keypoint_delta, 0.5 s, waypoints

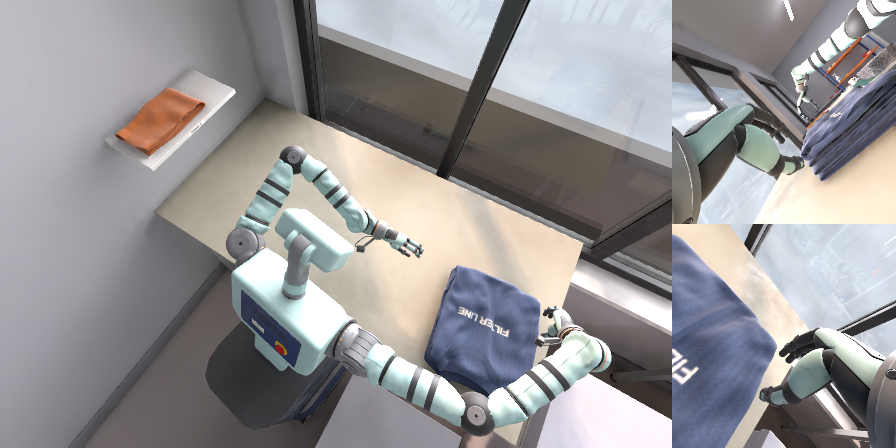R 570 1011 183, -1 100 0, 42 0 91, 50, tips 13 8 104, 18 71 106, 3 70 105. L 214 1015 407, 66 67 -34, -60 75 30, 31, tips 13 -17 105, 17 -61 105, 3 -61 105. Base. Camera 1151, -3 89 46, 100 3 0

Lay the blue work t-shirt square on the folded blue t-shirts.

R532484456498501496502501504t500500500i500501499m501500500 L500500500502497499497503501t500500500i500500500m500500500 B500500500
